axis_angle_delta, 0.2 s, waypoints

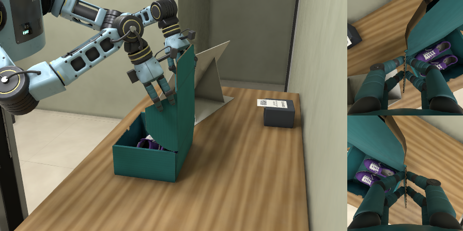R 585 -233 254, 41 8 -91, 33 -94 7, 0, tips 19 -5 130, 19 7 130, -19 6 130, -19 -6 130. L 624 41 254, 37 -19 -91, -60 -80 -7, 0, tips 18 6 130, 19 -6 130, -19 -7 130, -19 5 130. Base. Camera 709 -1193 636, -9 91 -40, 99 11 1

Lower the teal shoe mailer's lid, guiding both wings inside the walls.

right position: -0.4 0.7 -0.1; rotation: 0.54 0.06 -0.84 12.5; gripper: 0.0; thumb: 0.0 2.9 -2.1; index: 0.0 -4.0 -3.7; middle: 0.0 -4.2 -3.9; ring: 0.0 3.9 -3.5
left position: -0.6 -0.6 -0.1; rotation: -0.50 0.21 0.84 12.8; thumb: 0.0 -2.9 -2.1; index: 0.0 4.0 -3.6; middle: 0.0 4.2 -3.8; ring: 0.0 -3.9 -3.6
base: 0.0 0.0 0.0
